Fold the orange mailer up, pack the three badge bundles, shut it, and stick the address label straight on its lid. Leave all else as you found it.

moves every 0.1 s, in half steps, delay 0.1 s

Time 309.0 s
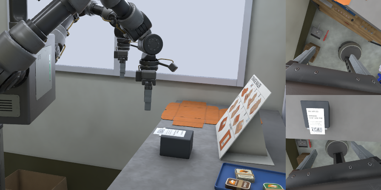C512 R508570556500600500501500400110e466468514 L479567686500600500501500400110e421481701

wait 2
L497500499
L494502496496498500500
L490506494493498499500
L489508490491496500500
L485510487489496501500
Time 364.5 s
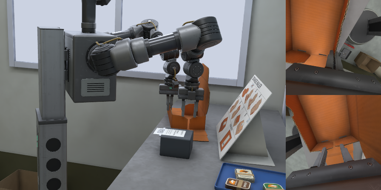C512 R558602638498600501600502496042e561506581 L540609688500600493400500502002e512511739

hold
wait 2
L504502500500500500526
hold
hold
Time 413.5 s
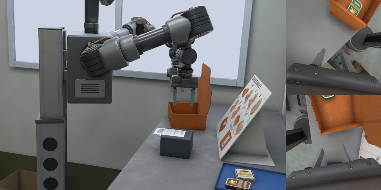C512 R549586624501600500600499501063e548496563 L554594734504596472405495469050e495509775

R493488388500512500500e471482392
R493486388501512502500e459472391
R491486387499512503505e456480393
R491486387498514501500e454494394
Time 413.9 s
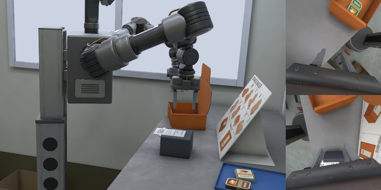C512 R548584601500600501600500493071e541493541 L554594734504596472405495469050e495509775

R494488390498514501500e450506395
R499490390498512501500e446512395
R502494388500512500505e440516402
R508498390500512500500e435506416
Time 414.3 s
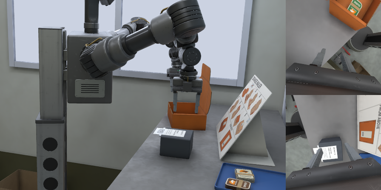C512 R547582579500600500599500484076e530495519 L554594734504596472405495469050e495509775

R516502390498512501500e441510426
R525506395498510501500e449522435
R534512400497510499504e457530443
R540520403497510499500
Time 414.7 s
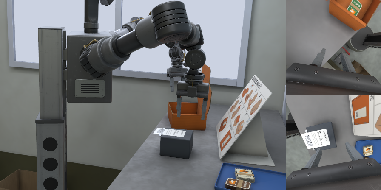C512 R550582557499600501597501477080e518499505 L554594734504596472405495469050e495509775

R545522403497510499500
R547522407499510498500
R549524408499510498504
R549524408497508499500e494520487
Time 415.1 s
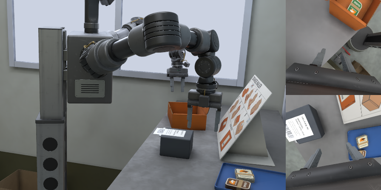C512 R559587538500600501595500470084e514506498 L554594734504596472405495469050e495509775

R549526408497508499500e500514496
R552524409497510499500e504512498
R550524410499510498504e512516503
R550524410499508498500e520514508
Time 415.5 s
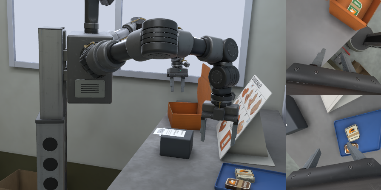C512 R569592519499600501593501464088e514509498 L554594734504596472405495469050e495509775

R552524409497508499500e527514516
R552524409497508499500e535514523
R543518427497508499500e532516520
R524508462
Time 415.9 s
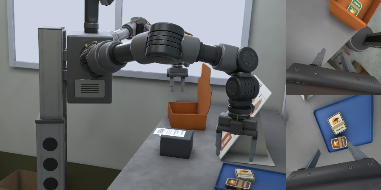C512 R578597501499600501591501459088e520512501 L554594734504596472405495469050e495509775

hold
R501498502
hold
R502504499
